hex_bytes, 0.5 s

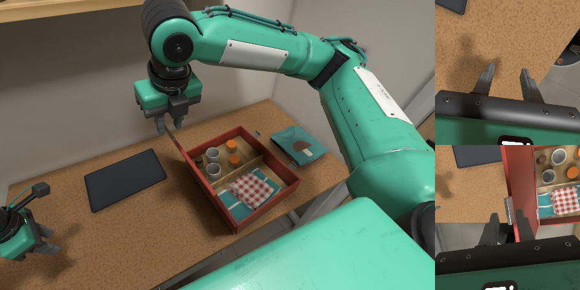R -106 307 329, -20 97 13, 82 9 57, 29. L -422 547 161, 9 99 8, 70 -1 -72, 44. Base. Head -24 48. Camera 736, 0 75 67, 100 0 0

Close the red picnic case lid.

7C5A9E8698A680C826D0B8047FD8018008008009A2800800800800800
